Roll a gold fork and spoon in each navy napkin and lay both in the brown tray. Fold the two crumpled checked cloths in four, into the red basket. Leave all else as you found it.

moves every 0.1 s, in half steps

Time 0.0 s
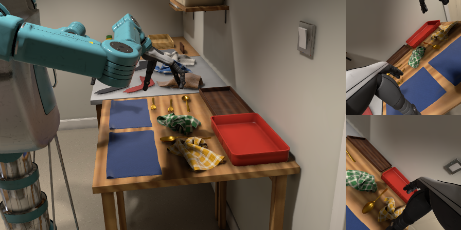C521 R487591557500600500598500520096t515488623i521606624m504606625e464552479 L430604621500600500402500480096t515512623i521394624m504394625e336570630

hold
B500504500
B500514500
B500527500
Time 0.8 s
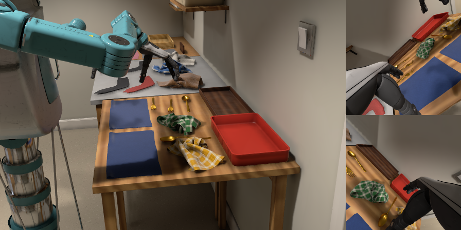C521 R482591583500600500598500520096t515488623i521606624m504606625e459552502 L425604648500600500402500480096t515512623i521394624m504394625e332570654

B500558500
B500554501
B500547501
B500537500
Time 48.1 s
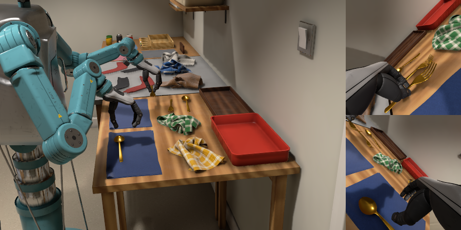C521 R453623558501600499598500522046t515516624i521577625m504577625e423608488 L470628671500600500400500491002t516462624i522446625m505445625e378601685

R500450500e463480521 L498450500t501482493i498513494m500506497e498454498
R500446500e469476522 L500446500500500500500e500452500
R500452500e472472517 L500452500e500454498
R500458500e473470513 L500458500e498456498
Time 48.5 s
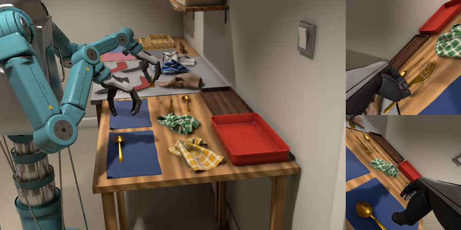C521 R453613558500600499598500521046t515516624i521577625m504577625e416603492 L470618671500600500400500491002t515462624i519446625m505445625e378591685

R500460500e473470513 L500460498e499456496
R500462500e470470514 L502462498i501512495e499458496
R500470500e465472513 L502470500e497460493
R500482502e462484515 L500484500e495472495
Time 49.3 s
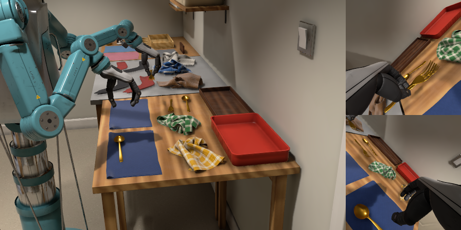C521 R453605558500600499598500521046t515516624i521577625m504577625e406596497 L470610670500600500400500491002t515462624i520446625m504445625e377580683

hold
B498496500
B494484500
B490470500
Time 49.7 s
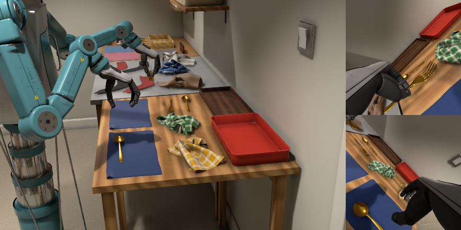C521 R453604554500600499598500521046t515516624i521577625m504577625e406596494 L469610667500600500400500491002t515462624i520446625m504445625e377580680

B485458500
B482450500
B482449500
Li500512495 B484453500
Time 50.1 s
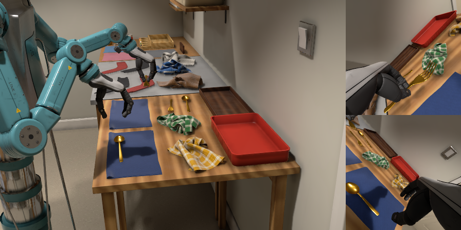C521 R449604530501600499598500521046t515516624i521577625m504577625e403596472 L466610643500600500400500491002t515462624i520446625m504445625e374580659

B487462500
B491475500
B496490500
hold
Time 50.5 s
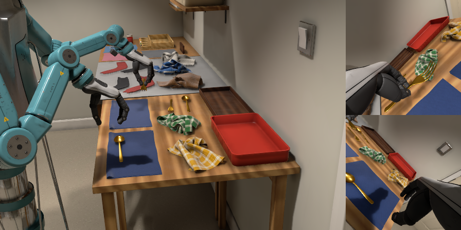C521 R448604520501600500598499521046t515516624i521577625m504577625e401596459 L465610632500600500400500491002t515462624i521446625m504445625e372580646

hold
hold
hold
hold
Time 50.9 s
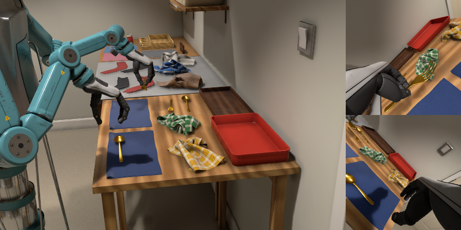C521 R448604521501600499598500521046t515516624i521577625m504577625e401596460 L465610633500600500400500491002t515462624i521446625m504445625e372580646

hold
R504504491500498500500 L495504474
R506506479500496500500 L491508447
R507508475500496500500 L487510432
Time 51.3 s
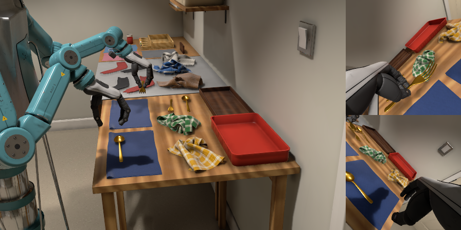C521 R449605518501600499597500523046t515516624i521577625m504577625e400596457 L464611626500600500400500491002t515462624i521446625m504445625e372582644

R509508477500496500500 L489512434
R509510477500494500500 L489512436
R509508475 L489512436
R509508475500496500500 L489510436
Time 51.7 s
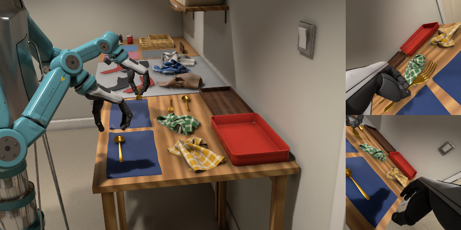C521 R451607513501600499596500526046t515516624i521577625m504577625e398594451 L461614612500600500400500491002t515462624i521446625m504445625e373586638

R509508477502496500500 L489510436
R509510477500494500500 L489512436
R507510477 L489512436
R509508475500496500500 L489510436
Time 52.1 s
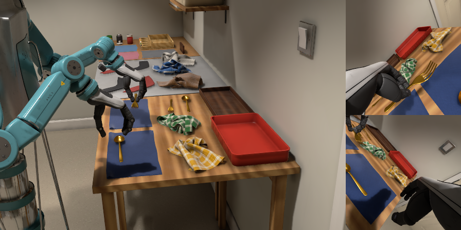C521 R453609509501600499596500530046t515516624i521577625m504577625e396592444 L459616600500600500400500491002t515462624i521446625m504445625e374591631

R509508475500496500500 L489510436
R509510477500496500500 L489512436500498500500
R509510477500494500500 L489512436
R509508475500494500500 L488510438
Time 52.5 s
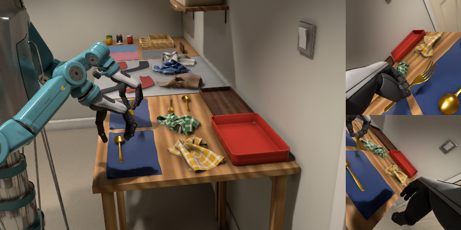C521 R455611503500600499594500534046t515516624i521577625m504577625e395589438 L456618585500600500400500490002t515462624i521446625m504445625e375594623

R509508475500496500500 L488512438
R509510477500496500500 L491514437
R507510477502496500500 L493518437
R507508477502496500500 L494520438e508506469
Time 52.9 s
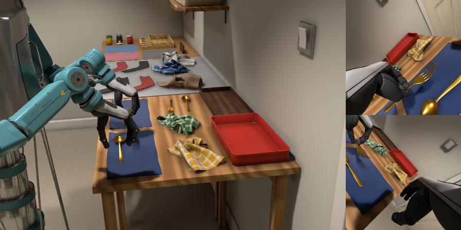C521 R457613498500600500593500536046t515516624i521577625m504577625e393585433 L454622571500600500400500490002t515462624i521446625m504445625e376597614

R509508475500496500500 L494522440e518498483
R509508477500494500500 L494522440e517498479
R509510477 L494522440e509504465
R503514484500498500500 L494522438e505506458
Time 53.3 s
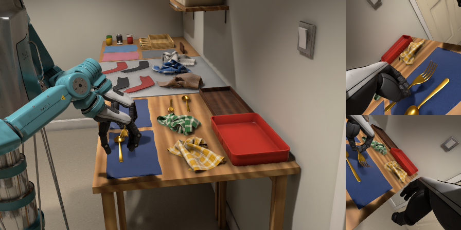C521 R458615493500600500592500539046t515516624i521577625m504577625e391582428 L453627558500600501400500490002t515462624i521446625m504445625e379597608

R498518489500498500500 L496524440e505504458
R495522495 L496524442
R492524498 L495528446
R490526498 L497542456
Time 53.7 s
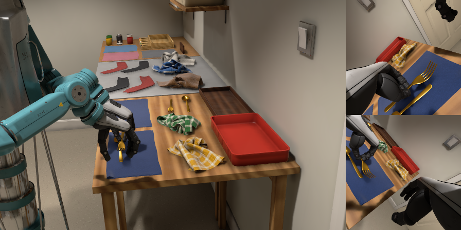C521 R457620492500600500592500540046t515516624i521577625m504577625e389581427 L452633546500600501400500490002t515462624i521446625m504445625e379598598

R490524498 L500550471
R496514499 L501534486
hold
L500500500498500500500
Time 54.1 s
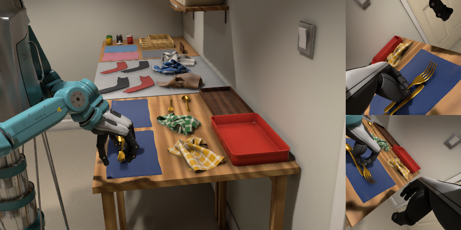C521 R456623492500600500592500540046t515516624i521577625m504577625e387582427 L452639543500600500400500490002t515462624i521446625m504445625e379598595

hold
L500500502
L500504502
L500508500
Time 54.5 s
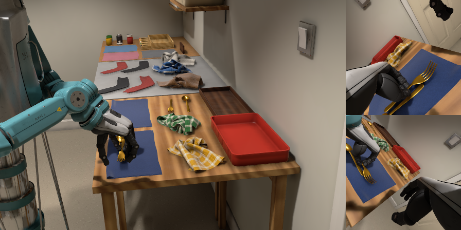C521 R456623492500600500592500540046t515516624i521577625m504577625e387582427 L452639543500600500400500490002t515462624i521446625m504445625e378598596

L500510500t503482493
L500508500
L500508500
L500508502
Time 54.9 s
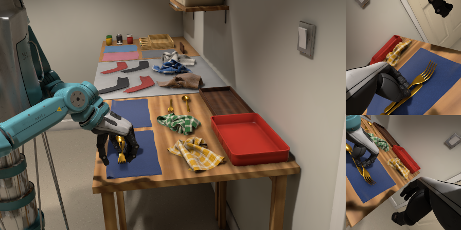C521 R456622492500600500592500540046t515516624i521577625m504577625e387582427 L452641543500600500400500490002t516462624i521446625m504445625e378598596

L500508502
L500508500
L500506500
hold
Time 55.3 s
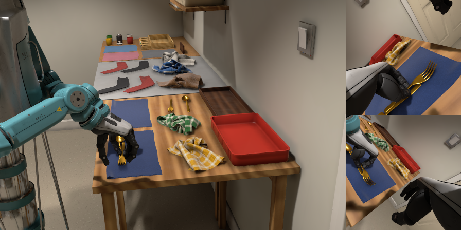C521 R456622492500600500592500540046t515516624i521577625m504577625e387582427 L452643543500600500400500490002t516462624i521446625m504445625e378598596

hold
hold
Lt501491497i499506498m500503499
Lt501500500i500501500m500501500
L500498500t500501500i500499500m500499500
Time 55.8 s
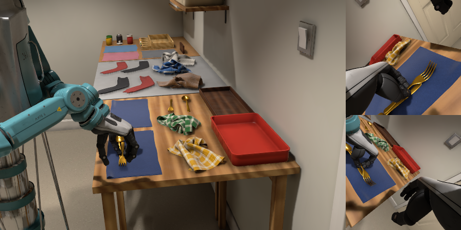C521 R456622492500600500592500540046t515516624i521577625m504577625e387582427 L452643543500600500400500490004t516464625i521445626m504444626e378598596

Lt500501500i500499500m500498500
Lt500501500i500498500m500497500
Lt500502500i500497500m500497500
Lt500508500i500491500m500492500
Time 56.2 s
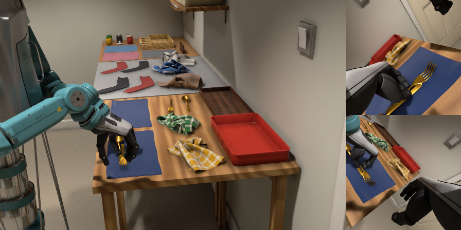C521 R456622492500600500592500540046t515516624i521577625m504577625e387582427 L452643543500600500400500490008t516465625i521443626m504442625e378598596

Li500491500m500492500
Lm500493500
Lt499503500
hold
Li500499500
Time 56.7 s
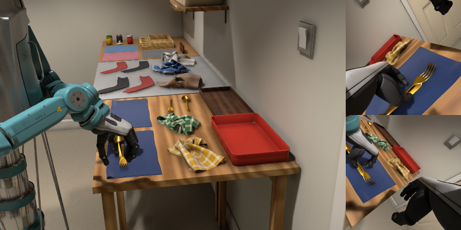C521 R456622492500600500592500540046t515516624i521577625m504577625e387582427 L452643543500600500400500490025t515473625i521433626m504433625e378598596

hold
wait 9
R492504511500504498500t500506500i500495500m500495500 L498478502
R485510521500510498500t500511500i500490500m500490500 L497456505
R483512525501512496500t501506499i500497500m500499500 L490458518500498498500
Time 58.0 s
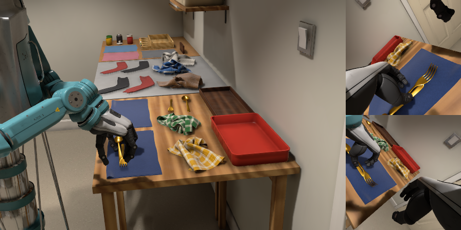C521 R455623494501600500593499537038t515521624i521573625m504573625e385584430 L452638544500600500400500490025t515473625i521433626m504433625e378598596

R483512525501510496500t500501500i500499500m500499500 L485472532501498496500e490502531
R483510523501510496500t500502500i500497500m500496500 L479482541501498494500e481504541
R483510525501510496500t500505499i500495499m500496499 L477486544501498494500
R483510525501512496500t501515497i499490498m500495499 L474490546501498494500
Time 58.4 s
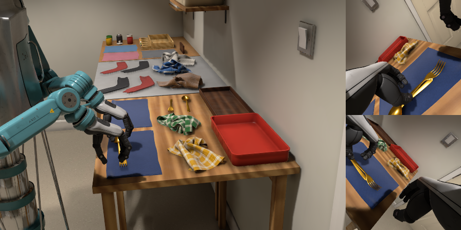C521 R451626500504600501595496530029t515525624i521569625m504569625e380589436 L448633552504600500401504489025t515473625i521433626m504433625e374599604

R483512525500512498500t500502500i500498500m500498500 L476490548501498494500
R483512523500510498500t500503500i500498500 L475488550501498494500
R483512523501510496500t499494502i500503501m500500501 L476490548501496494500
R485512523501508496500t500502500i500498500m500499500 L476494548501498494500
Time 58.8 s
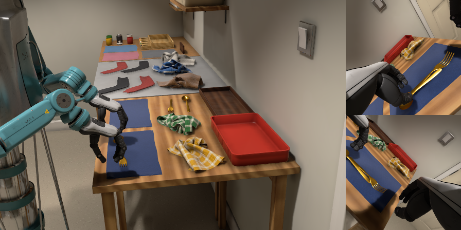C521 R448628505506600501597494522021t515530624i521565625m504567625e375593443 L442631562509600501401509487025t515473625i521433626m504433625e366599613

R485516523500506498500t500497501i500501501m500500501 L476500548
R485518523500506498500 L478506549e474488548
R485518521501506496500 L478508549500498500500e474486548
R487516522501506496500i500501500e486506520 L478510549e470484545
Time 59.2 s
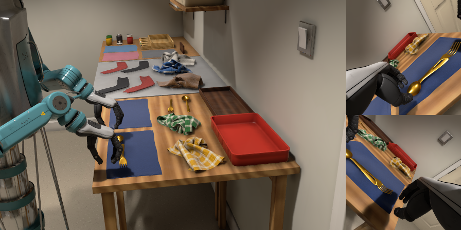C521 R445632510509600501598491517024t515528624i521566626m504567626e370596449 L437631573510599501401510486025t515473625i521433626m504433625e359597623

R485518521500504498500m500500499 L478510549e468480545
R488520518500504498500 L478512549e470478545
R491524512 L479516543
R496526507 L487532526
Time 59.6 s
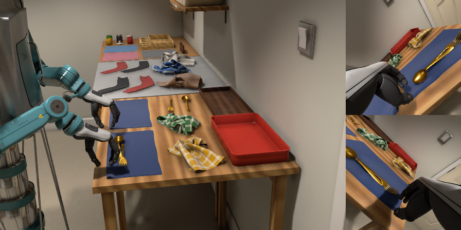C521 R442636514510599501599490514025t515527625i521567625m504567625e367597452 L433634583510599501401510486025t515473625i521433626m504433625e353592633

R500528502 L496542509
R500518498 L500532502502500500500
hold
R500500500
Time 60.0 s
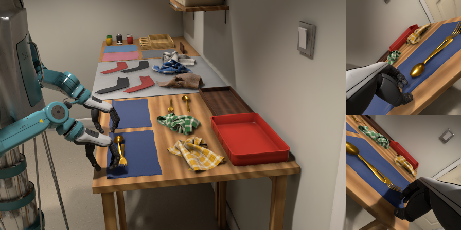C521 R442640514510599501598490514025t515527625i521567625m504567625e367597452 L432640584510599502401510486025t515473625i521433626m504433625e351592633

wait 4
L502498500
hold
hold
hold
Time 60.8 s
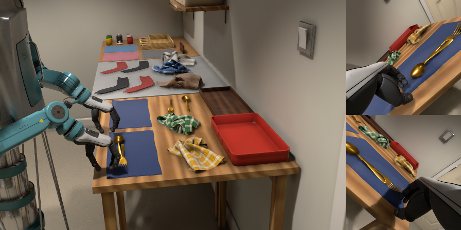C521 R442640514510599501598490514025t515527625i521567625m504567625e367597452 L432640584510599502401510486025t515473625i521433626m504433625e351592633

R500506498 L500508500
R500512498 L500514500
R500516498 L500516500498500500500
R500514498 L500514500
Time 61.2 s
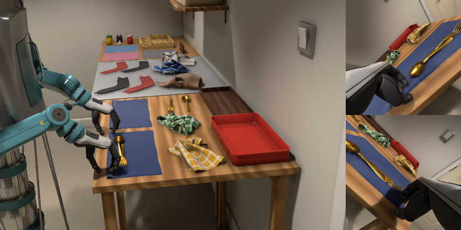C521 R442642513510599501599490514025t515527625i521567625m504567625e367596452 L432642584510599501401510486025t515473625i521433626m504433625e351593632

R500508498 L500510500
hold
hold
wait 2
R500502500 L500502500
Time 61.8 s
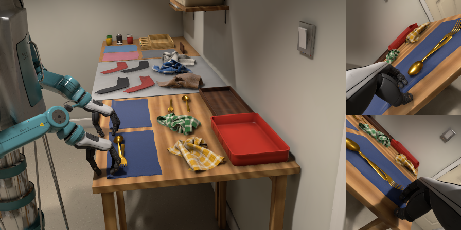C521 R442643513510599501598490514025t515527625i521567625m504567625e367596452 L432643584510599501402510486025t515473625i521433626m504433625e350593632

R500504500 L500504500
R500506500 L500504500
L500504500
R500504500 L500506500
R502506500
R502504500t500499500 Lt501500500
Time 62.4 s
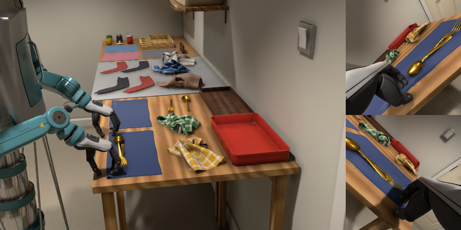C521 R442644513510599501599490514025t515527624i521567625m504567625e367596452 L432644584510599501402510486024t514473625i521433626m504433625e350593632

L500504502
R500504500500502498500
Lt501501500
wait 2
R502504500t500505500i500495500m500496500 L502504500t500495500i500506500m500505500
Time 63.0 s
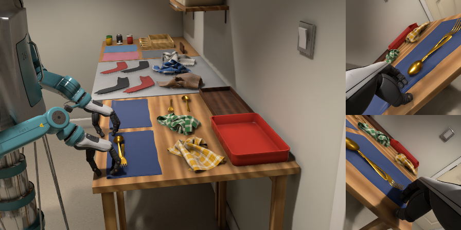C521 R442644513511599501599489513025t515527624i521567625m504567625e366596453 L432644584510599501401510486025t515473624i521433626m504433625e350593632

R504504501 L504504501
R506504501i500495500m500496500 L506504501i500506500m500505500
R506502501t500505500i500495500m500496500 L508504502t500495500i500506500m500505500
R506502501t500505500i500495500m500496500 Lt500495500i500506500m500505500
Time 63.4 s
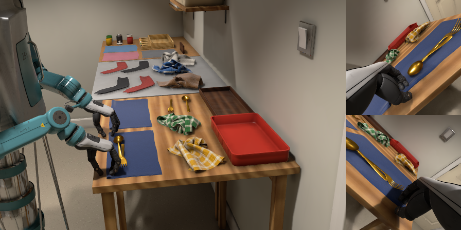C521 R443644513511599501599489513016t515531624i521561626m504563625e367597453 L433644584510599501401510486015t515469625i521440626m504439626e351593632

R506502501i500495500m500496500 L506502501t500495500i500506500m500505500
R506502501t500505500i500494500m500495500 L505502503t500494500i500507500m500506500
R506502501t500505500i500494500m500495500 L508502502t500494500i500506500m500506500
R506502501t500505500i500494500m500495500 L506502501t500494500i500507499m500506500
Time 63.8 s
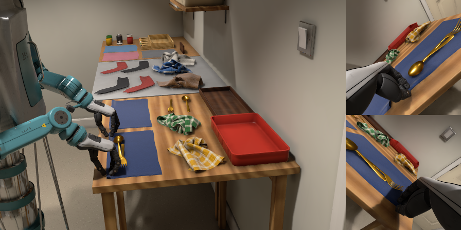C521 R444644514511599501599489513007t515535625i521556626m504558625e367597453 L434644585510599501401510486004t515464625i521446626m504445626e352593632

R506502501t500505500i500494499m500495500 L506504501t500494499i500506498m500506499
R506502501t500506499i500494498m500495500 Lt500493500m500506500
Rt500506500m500495500 Lt500493499
Rt500507500m500495500 Lt500493499
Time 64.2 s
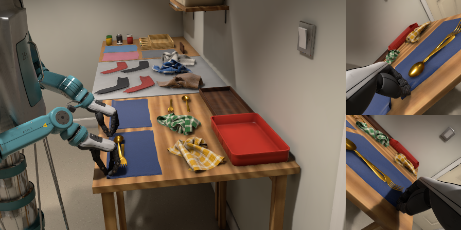C521 R445644514511599501599489513000t515540625i521550625m504551625e368597453 L435644585511599501402511486000t515460626i522451625m504452626e352593632

R500504500m500495500 Lt501491497i499504499m500503498
Rt501506499i500499500m500499500 Lt502480492i498512495m500506496
Rt502517494i499490496m501494497 Lt504470485i497519491m501510494
Rt503529488i497482492m501491495 L500502500t505468484i497521490m501510494
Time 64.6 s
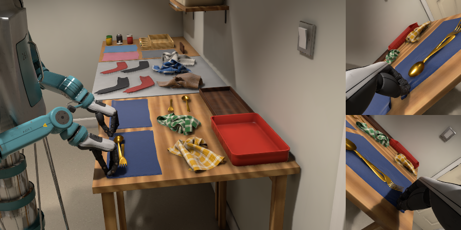C521 R445644514511599501599489513000t515543626i522551626m504548626e368597453 L435644585511599501402511486000t514455624i522451625m503453625e352593632

Rt504535483i496476488m501488493
Ri496477489m501489494
Ri495478489 Li497521490
hold
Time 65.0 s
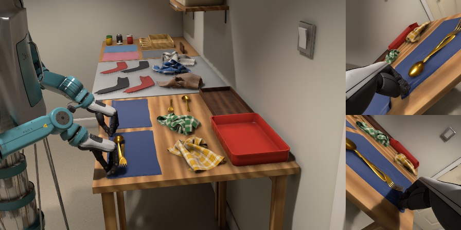C521 R445644514511599501599489513000t513548624i522549625m504546625e368597453 L435644585510599501402510486000t513454623i521452625m504454625e352593632

R502498500500500502500 L502498500500500502500
R502494500501498504500t506531485i496478489 L502492500499500504500
R504488499501498506500 L504488501499500506500m501510494
R504488499499500506500 L504488501501500506500
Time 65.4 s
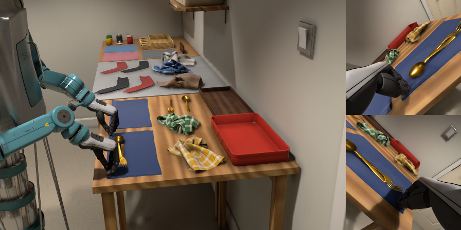C521 R445643514508600501599492514000t513547624i522549625m504546625e370597453 L435643585508600501401508486000t513454623i522453625m504454625e353593632

R504488499499500506500 L504488501501500506500m501510494
R504488499499500506500t506531484 L504488501499500506500
R504490499499500506500 L504490501499500504500t501502501i499499500m499498500
Rt502496500i499502500m500505501 Lt501503501i499498501m499496501
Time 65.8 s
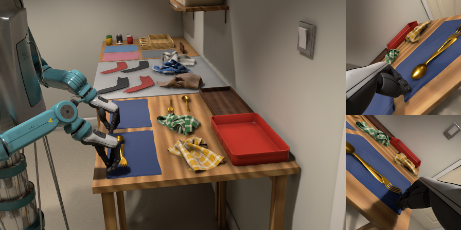C521 R446641513504600501599496514000t513548624i522548625m504546625e372598454 L436641585504600501401504486000t514454624i522451625m504453625e356593632

Lm500496500
Lt501498499i499503499m500499500
Rt502504498i499494498m501500500 Lt501496498i500505498m500500499
Rt502510496i499490497m501498499
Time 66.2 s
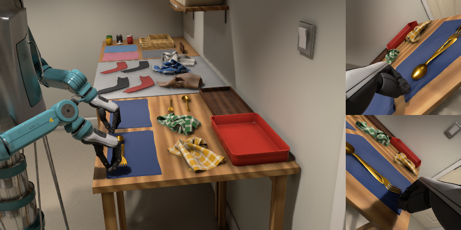C521 R446641513503600501599497514000t514545624i522552626m504549625e372598454 L436640585504600501401504486000t514455624i521448626m504451625e356593632

Rt501505498i499494498m500500499 Lt501500499i500502499m499499500
Rt500499500i499498499m499502501
Rt500498500i500499500 Li500502499
Ri500501500
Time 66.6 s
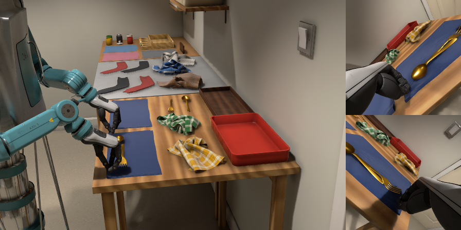C521 R446641513503600501599497514000t514543624i521550625m504549625e372598454 L436640585504600501401504486000t514455623i522448626m503451625e356593632

hold
Ri500501500m500501500
Rt501501499 Lt500500499
Lm500498501
Rt501502499
Rt501503499m500499500
Ri501502500
Li500501500
Rm501499499
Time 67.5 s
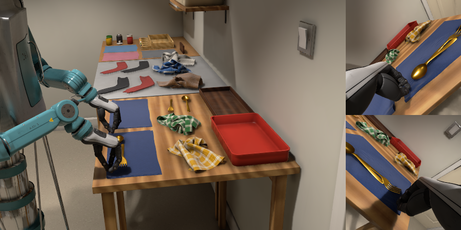C521 R446641513503600501599497514000t513541624i522548625m503550626e372598454 L436640585504600501401504486000t514456622i523449626m503449625e356593632

hold
hold
Lm500501500
R504500499500500502500t501502499i501504501m499500500 L504502501500500502500t500501500i500499500m500499500
R512502500499500506500t501495500i501511502m500506500 L512504502499500506500t500508501i500494501m499493500
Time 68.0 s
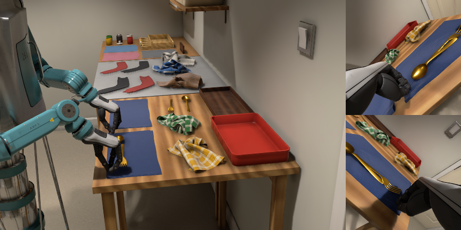C521 R446641513502600500599498514000t513541623i522548625m504551625e373598454 L436641585503600500401503486000t514457622i523448626m503449625e356593632

R512502500501500506500t501487500i501517502m500511501 L512504502498500508500t500515502i501488501m499487501
R506502501t501485500i502518501m500514500 Lt501516501i500485500m500487500
Ri500509499m500510500 Li499489500m501490500
Rt501495500i499506499 L500500500t501505500i498494499
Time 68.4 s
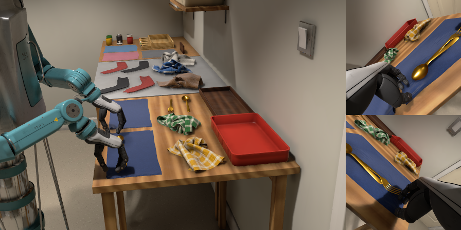C521 R448641514500600501599500514022t514527623i523564626m504564625e375598455 L437641585500600500401500486023t514472624i523434626m503435625e358593632

R500500500 Li499499500m501498500
hold
Rt500501501 Li500501500
Rt500501501 Lt500499501
Ri499499499 Lm500501500
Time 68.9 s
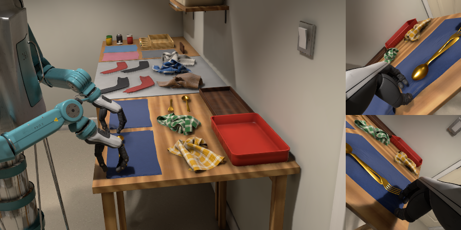C521 R448641514500600501599500514024t514527624i522566626m504565625e375598455 L437641585500600500401500486024t515473624i522434626m504434625e358593632

Rt501501500
hold
R500504500 L500504500
R500508500498500500500 L500506500
R500510500 L498508500
